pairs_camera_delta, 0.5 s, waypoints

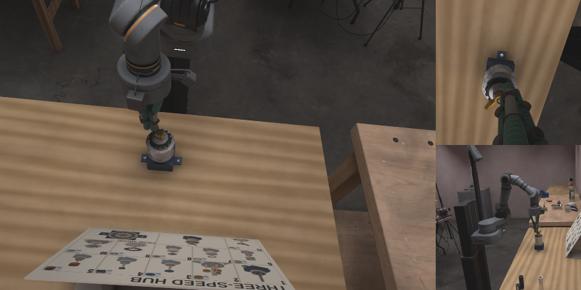R -163 -50 756, -12 51 85, -77 -59 25, 3. Base. Camera 795, 12 -51 -85

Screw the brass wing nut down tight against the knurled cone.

position x=+20 y=+1 z=-15 rotation rx=+0.4 ry=+0.0 rz=-0.3 grip=+29 | base forward=+0 left=+0 turn_left=+0.0
